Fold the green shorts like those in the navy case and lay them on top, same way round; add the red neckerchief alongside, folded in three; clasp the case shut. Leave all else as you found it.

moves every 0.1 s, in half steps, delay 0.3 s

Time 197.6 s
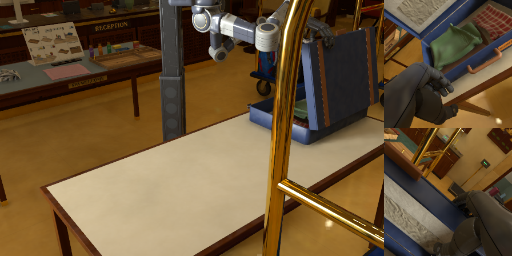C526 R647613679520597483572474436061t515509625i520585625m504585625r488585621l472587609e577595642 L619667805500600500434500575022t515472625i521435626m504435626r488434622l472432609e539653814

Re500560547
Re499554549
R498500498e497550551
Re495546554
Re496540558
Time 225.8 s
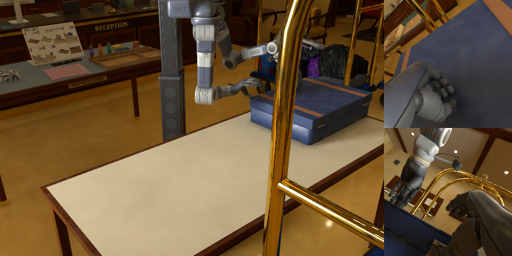C526 R588684731585533458529406484074t516500624i521589626m504589625r487590622l472592608e518670684 L632683738502600498419503559011t516463623i521436625m504436625r488436622l472433609e560662805

R510500486t494521500
Rt495522500
hold
Rt495523499
Rt495523499
hold
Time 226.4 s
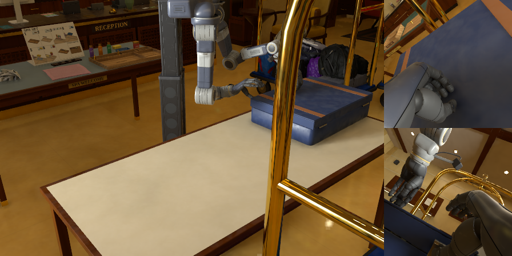C526 R588684731585533458529406484073t514501624i521589626m504589625r487590622l472592608e518669684 L632683738502600498419503559013t516464623i521434625m504436625r488436622l472433609e560663805

R506500491t496523499
R503500493t496524498 L494516503
R498500498 L494506501505500507500
R491500506 L493494495507502507500
R484498513 L490480488507506505500
R482496513t498515499 L486478476503508504500t500502500
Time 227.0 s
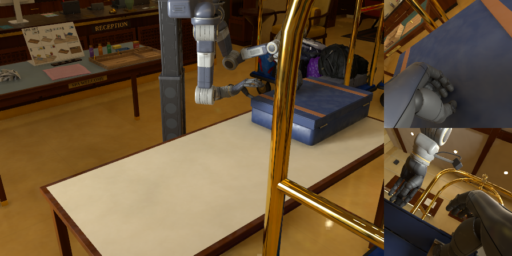C526 R588684731585533458529405485068t514506625i521589626m504589625r487590622l472592608e518670684 L632683738501600499419502558016t515466624i521433626m504436625r488436622l472433609e560663805

R482492511t499512499 L478488467500510502500
R484492511t501510499 L477496461500510500500
R485492509t501509499 L479500461500508500500
R489492508t502508499 L481500461500506500500
Rt502507500 L483500460500506498500
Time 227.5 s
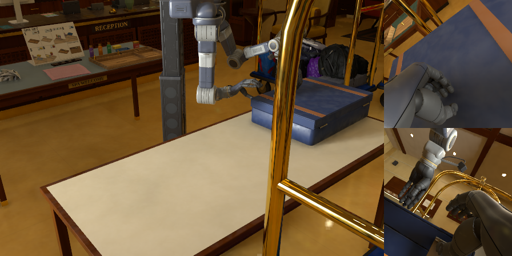C526 R586685733585531457528405486063t511511624i521589626m504589625r487590622l472592608e518670686 L629680733497600502423497564019t515470624i521436625m504436625r488436622l472433609e565660803

R498500500500500500500t502501500 L485500460500506498500
Rt502498501 L483502460500506500500
R498500500t502495500 L481500461500506502500
R496498503t501494500 L481500463500508500500
R496494503t501492500 L482504465500508500500
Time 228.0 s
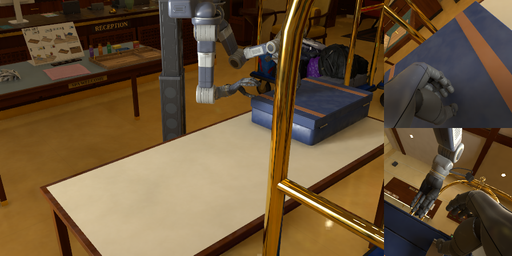C526 R584684734585531457527405486058t514516624i521589626m504589625r487590622l472592608e518670687 L624680722498600502427497568019t515470624i521436625m504436625r488436622l472433609e568659800

R496490503t500493500 L482508467498506500500
R496486501t500495500 L485512474498504500500e505498495
R496484501t500497500 L489514484500504500500
R498490500 L495508493
R498496500 Li500499500m500499500
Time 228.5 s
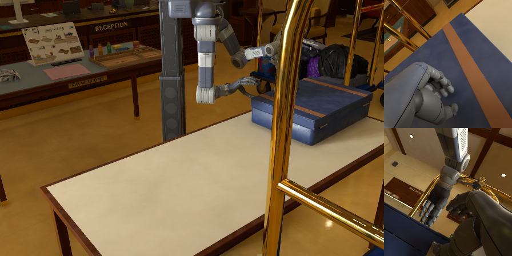C526 R584682735585531457527405486068t515506624i521589626m504589625r487590622l472592608e518670687 L620682712498600502432497573019t515470624i521436625m504436625r488436622l472433609e571658796

hold
Li500498501
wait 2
Li500497501
R496500499
hold
Li501496501
R498498500
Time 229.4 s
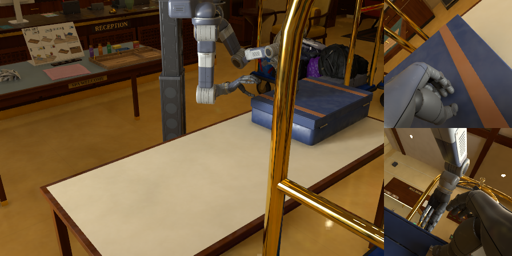C526 R584681735585531457527405486070t515505624i521589626m504589625r487590622l472592608e518670686 L619683711498600502433497574019t515470624i521437625m504435625r488436622l472433609e571658795

hold
L496506501i500496501
L496512501i500495501
L496518501
L496524501
L496528501
L496532501i500494502
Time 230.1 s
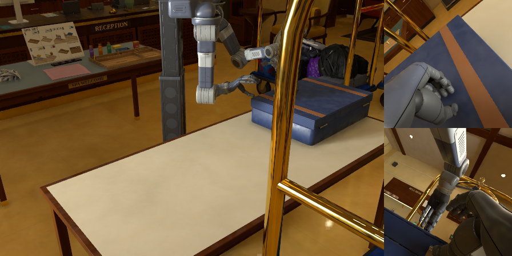C526 R583680735585531457527405486070t515505624i521589626m504589625r487590622l472592608e518670686 L619683711498600501433498574018t515470624i521437625m504436625r488436622l472433609e571658795

L496534501i500493502
L496536503
L494538503t501500501i501492502
L493538505m499499501
L493538505i501492502
L491538508i501492502
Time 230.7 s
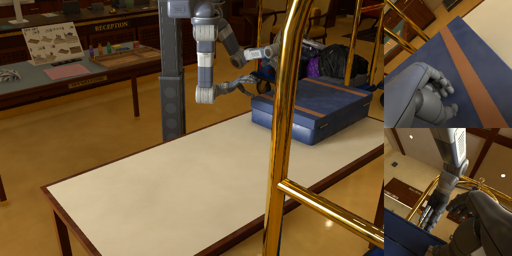C526 R583680735585530457527405486070t515505624i521589626m504589625r487590622l472592608e518670686 L619683711499600500433499574019t514471624i521438625m504436625r488436622l472433609e570658795

L489538508t501502501
L489538508t501503501m500500501
L487538508t501505501i500494502
L488538510
L488538510t501507501
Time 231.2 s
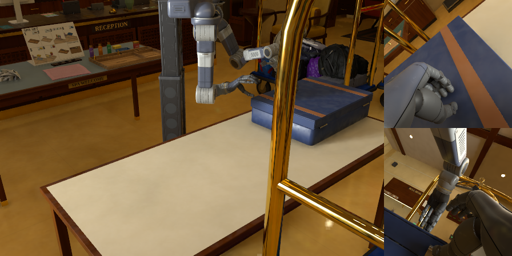C526 R583681735585530457527405486070t515505624i521589626m504589625r487590622l472592608e518670686 L619683711500600500433500574017t515468624i521435625m503435625r488436622l472433609e569659796

Lt500506501i500496501m501501500
Lt500506501i500498501
hold
Lt499506501i500500501
Lt499507501
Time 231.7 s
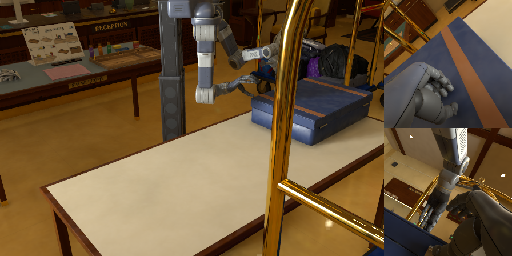C526 R583680735585530457527405486070t515505624i521589626m504589625r487590622l472592608e518670686 L618683712500600498433501574020t516469624i521432626m504436626r488436622l472433609e567660797

L491540508i500501501
Li500501500
Li500502500
R504500497
Li500503500
R505500495 Lt499505502i500504500
R505500495
R505500495 Li500505499
R505500495 Lt498505501
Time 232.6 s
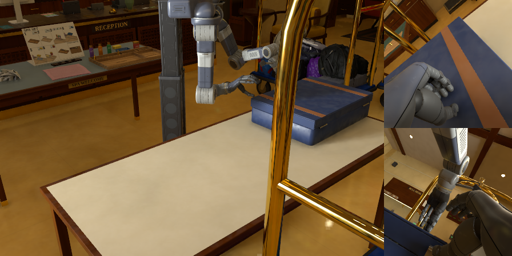C526 R583680734585530457527405486070t515505624i521589626m504589625r487590622l472592608e518670686 L618683712500600498432502574022t516471624i521433626m504436626r488436622l472433609e567660797

R507500495 Li500506499
R505500495 Lt498506501i500507499
R505502495 Li500508499
R507502493 Li500509498
R509502492t499501500
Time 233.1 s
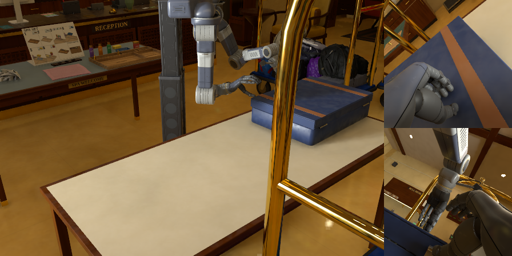C526 R585680733585530457527405486070t515504624i521589626m504589625r487590622l472592608e518670685 L618683712500600499432500574021t515470625i521432626m504436626r488436622l472433609e568660797

R507500493 L491540508i500509498
R508502490t498502500 Li500501499
R510502490 Lt498509502i500496501
R510502488 Lt498510502i500495502m499500501
R512504488t497504501 Li500496501
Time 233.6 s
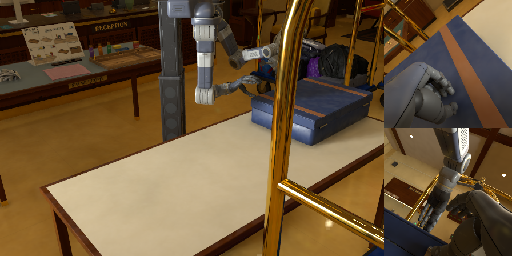C526 R585680732585531457527405486072t516503624i521589626m504589625r487590622l472592608e518670684 L617683712499600500432499574014t515468624i521441624m504436625r488436622l472433609e568659797

R512504488t497505501 Lt498511502i500496501
R514504485t496506501 Lt498512502i500495501m500499501
R515506483t496507500 Li500495501
R517506481t495507500 Lt499513502i501494501
R519506480t495508500 L497540505t499514502
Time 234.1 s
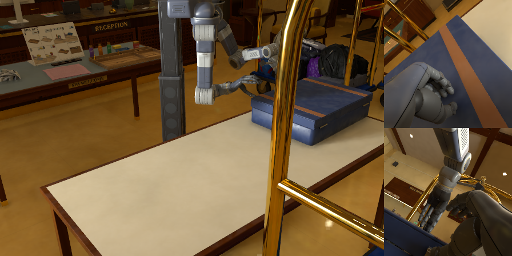C526 R585680732585531458528405485073t517501624i521589626m504589625r487590622l472592608e518670683 L617683712499600500433499574015t515467624i521439625m504436625r488436622l472433609e568659796

R519506480t494508500 Lt499515502i501494501
R517506481 Lt499516503i500494502
Rt494509501
Rt493510501 Lt499517503i500493502m500499502
Rt493511501 Li500493502
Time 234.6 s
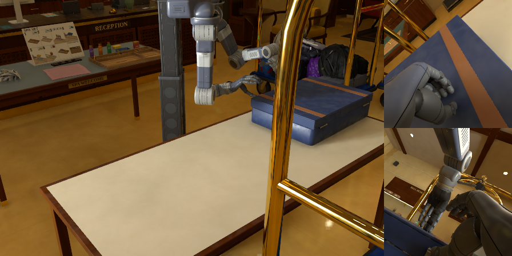C526 R586680731585532459528405485073t517501624i521589626m504589625r487590622l472592608e518669682 L617683712500600500433500574016t515468623i521437624m504436625r488436622l472433609e568660797

Rt492511501 Lt499518502
Rt492511500
Rt492512500
Li500493502
Rt491513500 Lt500511502
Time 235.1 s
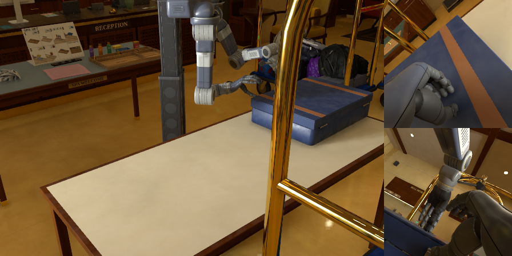C526 R586680731585533459529405484072t517502625i521589626m504589625r487590622l472592608e518669682 L617683713500600500433500574021t515472624i521436625m504435625r488436622l472433609e568660797

R515506483t496504500i500494500m500492500r500493500l500493501 L499534504t501519501i500483501m501490501r500490500l500491500
R508504490t498501500i500489500m500488500r500488500l500488501 L501518504505498503500t501528498i500472499m501479500r500486500l499483500
R498502500496502499500i500489500m500488500r500488500l500488500 L505492505502498502500t501537496i499462497m501470499r500480500l500478499
R484498515t498501500i500489500m500488500r500488500l500490500 L512460508500498500500t500518497i499464496m501473499l501485499
R478490522498500500500i500488500m500487500r500488500l500489500 L516434520497496494500t500496500i500491499m500488499r500489499
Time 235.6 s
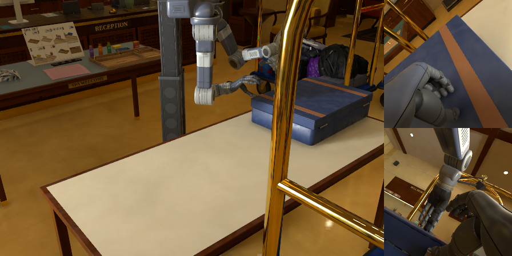C526 R586680731585532458528405484068t517502624i521586626m504585626r488586622l473587609e518670682 L617683713499600501433499574035t515482626i521432625m504432625r488430622l472428610e568659796

R480482522501498504500i500488500m500492500r500489500l500490500 L515436536492494489500t500487502i501509502m499502500
R486478515503496506500t500512500i500496499m500499499r500495500l500495500 L518450554490494488500i501514503m499507501
R495480507503496508500t500504500i500497500m500497500r500498500l500498500 L522466567487492486500t500495500
R502482502503496508500t500509500i500498500m500497500r500498500l500499500 L525478573487492486500t500498500m500503500
R504482497503496506500t500514500 L526486575490494488500e448518530
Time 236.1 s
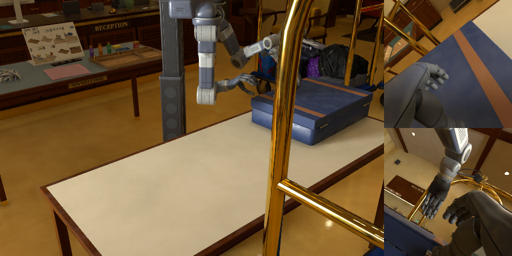C526 R583677735584535459531406484048t515503624i521567626m504567626r487567622l472569609e518670685 L621671719503600497430504571078t515499624i521404625m504406625r488410621l472409608e570659798

R502482498501496506500t500515500r500499500 L524490575492494489500i500501500
R502482498501498506500t500514500 L522492577492494489500
R502484498503498506500t501513497i500493498m500496499 L522492577490494490500
R502484498503496506500t500502500i500499500m499500500 L522494577490494490500
R502484500503496506500t500506499i500498500m500499500 L522496577490494488500
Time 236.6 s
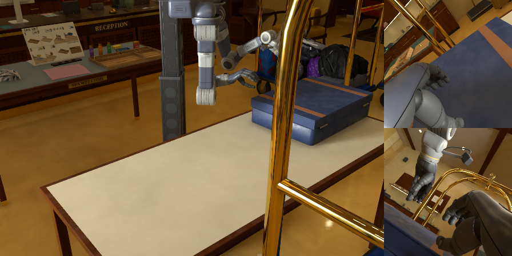C526 R584672736583541463538409483027t515523625i521565625m504565625r488565622l472567609e518669682 L629666739516598487427520565070t515496624i521410626m504410625r488410621l473409609e557663806

R504484499504496509500t501514496i500494498m500497498 L522498577489494486500
R510484498504492511500t500500501i500502500m500501500 L520502578489494484500
R516484497505488515500 L520508578489494484500
R520486498503488518500 L520510576489496482500
R527484501503488518500 L520512576489496482500
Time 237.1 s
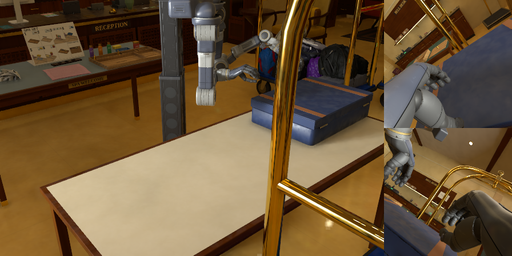C526 R585668736581549467546413482006t516538622i521558624m504561624r488565622l472567609e518669680 L637664760528593478427536558070t515496624i521411626m504410625r488410621l473409609e543667805

R533486502505486517500 L518514578489494482500
R539486501505486517500t500499500 L516516578489494482500
R543486502505486519500 L515520574487496482500
R549486503505486519500 L515524572486496480500
R554486505506484521500 L512524565486496478500
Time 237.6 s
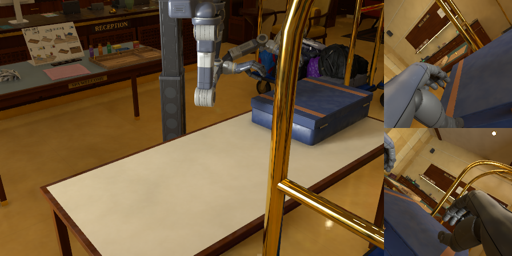C526 R593665737575563479562423485019t515530625i521564625m504564625r488565622l472567609e516669676 L643667782545584469432554549070t515496624i521411626m504410625r488410621l473409609e535669801

R558490506504482522500 L505524552486494478500
R558494508504482522500 L498522537488496480500
R557498510502482522500 L494520523491498483500
R559498514498482523500 L493520516492500487500
R562502515498480521500 L494520511492500489500
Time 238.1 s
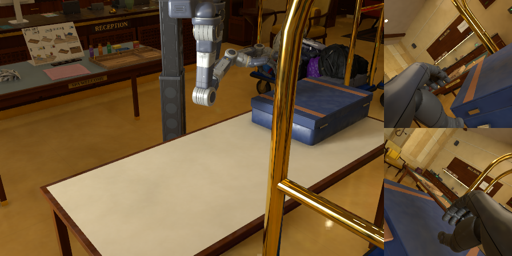C526 R608662739562578493578438493020t515529625i521564625m504564625r488565622l472567609e516669681 L647673799561569461442573537070t515496624i521411626m504410625r488410621l473409609e534669801

R566504519498480521500 L494520511494500489500
R569506520498482523500 L494522509494500489500
R569508520498482523500 L494522509494500489500
R569510522498480521500 L493524507494500487500
R569512522498480521500 L495526505494500487500
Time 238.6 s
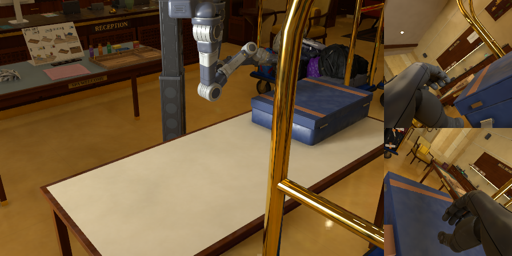C526 R625663743544590501589456508020t515529625i521564625m504564625r488565622l472567609e523669697 L646679804569557456452582531070t515496624i521411626m504410625r488410621l473409609e534669800

R567514523498480523500 L496526503494500489500e505498515
R567518523496482523500 L496528503494500489500
R565526525496482521500 L496534503492500489500
R561536526494484521500 L498540500494500491500
R559546524493486519500 L500544498495500493500
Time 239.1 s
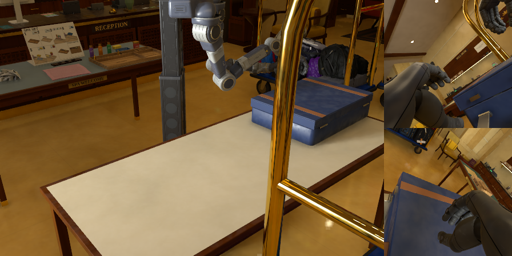C526 R644666750524597506593475526020t515529625i521564625m504564625r488565622l472567609e541661714 L646686805575546453461589525070t515496624i521411626m504410625r488410621l473409609e535669802

R550548519493488516500 L499540496495502493500
R535540514494490511500 L500530498497500494500
R518526509497494509500 L500518498499500496500
R505512503
hold
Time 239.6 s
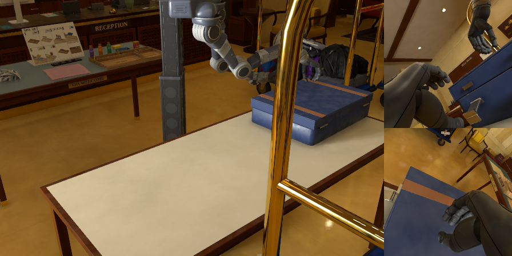C526 R660677756506600502592494539020t515529625i521564625m504564625r488565622l472567609e561647720 L646697806578537450469593520070t515496624i521411626m504410625r488410621l473409609e541667807

hold
R496500499 L498500498
hold
hold
R498506498
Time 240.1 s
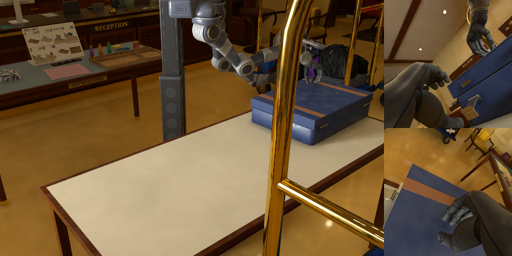C526 R662679757503600502591496541020t515529625i521564625m504564625r488565622l472567609e565644720 L646698806579536450470593519070t515496624i521411626m504410625r488410621l473409609e543667808

R498520498
R497528496
R497528496
R498528498
R498532498
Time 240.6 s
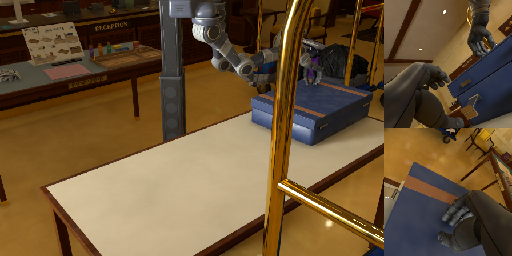C526 R662682757503600502591497541020t515529625i521564625m504564625r488565622l472567609e564644720 L646699806579536450470593520070t515496624i521411626m504410625r488410621l473409609e543667808

R497538496
R497540496
R495542497t500503500
R495544497
R493544497
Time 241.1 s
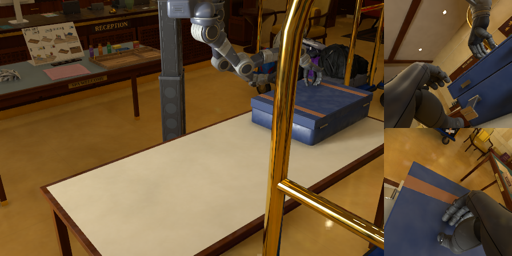C526 R663682757504600502591495541022t515527624i521564625m504564625r488565622l472567609e565643719 L646698806579536450470593520070t515496624i521411626m504410625r488410621l473409609e544666808

R492544499498498500500t501504500
R492544501t501504500
R490544502t502504500
R491546504t502505500
R491546504t503504500
R489546504t505505500
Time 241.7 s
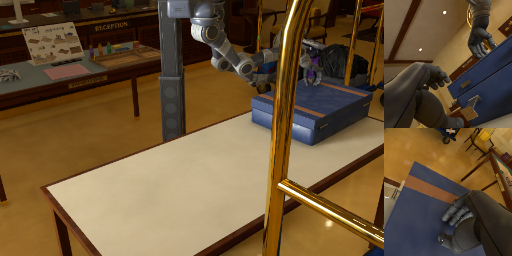C526 R662683757504600502591496541021t513528624i521564625m504564625r488565622l472567609e565643719 L646698805579536450470593520070t515496624i521411626m504410625r488410621l473409609e544666808

R489544504
R489544504t508504500
R491546504t510503501
Rt511503501
Rt511502501
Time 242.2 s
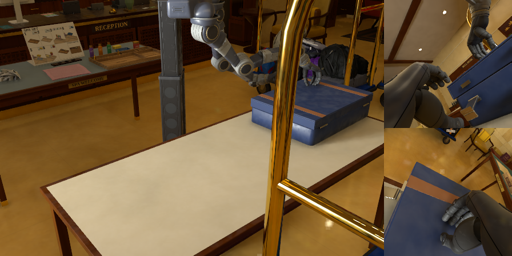C526 R661683758504600501591496541019t510530624i521564625m504564625r488565622l472567609e565644720 L646698805579536450470593520070t515496624i521411626m504410625r488410621l473409609e544666808

Rt510501501
Rt509499501
Rt508497502
Rt506495502
Rt504494503
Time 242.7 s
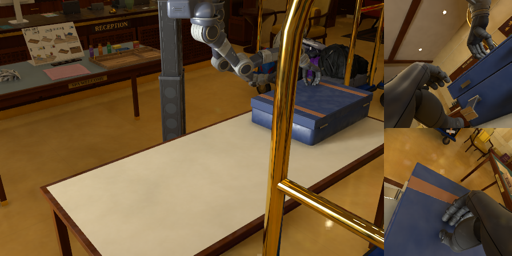C526 R661683758504600502591495541015t515534623i521564625m504564625r488565622l472567609e564644720 L646698805579536450470593520070t515496624i521411626m504410625r488410621l473409609e544666808

Rt502492503
R490546500t501490503 L506506499
Rt500489503 L508510497
Rt499488503 L509512496
Rt498487503 L510510498
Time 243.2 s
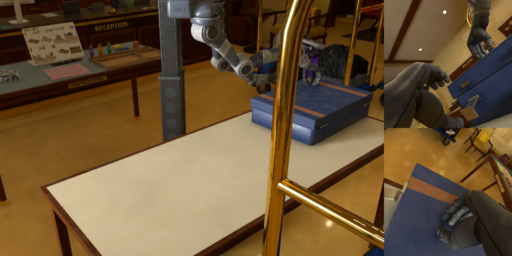C526 R661683759505600503591495541013t520536623i521564625m504564625r488565622l472567609e564644720 L646698805579536450470593520070t515496624i521411626m504410625r488410621l473409609e544666808

Rt497486503 L509510496
R489548498t497485503 L509510494
Rt497484503 L509508496
Rt497483503 L509508496
Rt496483503 L509510494
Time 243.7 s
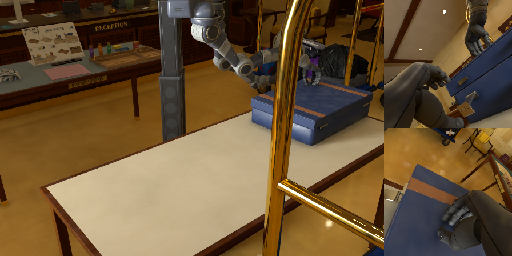C526 R662683759505600503591494541014t518534623i521564625m504564625r488565622l472567609e564644720 L648701804579536450470593520070t515496624i521411626m504410625r488410621l473409609e547666809

Rt496482503 L509508492
Rt496481503 L509508492
Rt495481502 L509508494
Rt495480502 L509506492
L509506492498500500500
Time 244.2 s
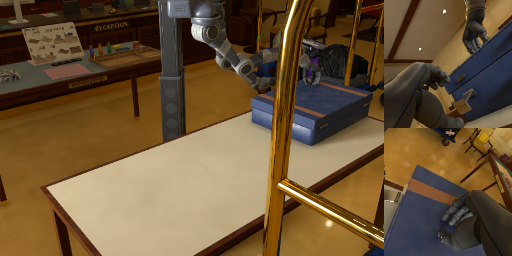C526 R662683760505600503591494541016t517533624i521564625m504564625r488565622l472567609e564644720 L650703803579536450470593519070t515496624i521411626m504410625r488410621l473409609e550665810

Rt495479503 L508506490
L508504488
Rt494478503 L506504489
L508502490
L508500490
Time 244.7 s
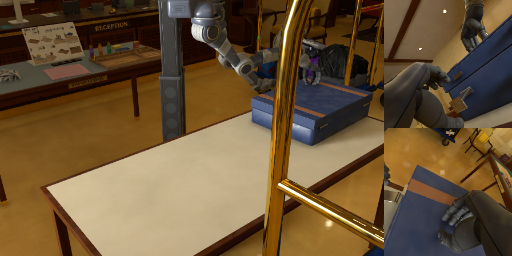C526 R662683760505600503591494541017t516532623i521564625m504564625r488565622l472567609e564644720 L652704801579535449470594519070t515496624i521411626m504410625r488410621l473409609e554663811

Rt494477503 L508500490
L508502488
L508500490
Rt493477502 L507498493
L503494495500500498500
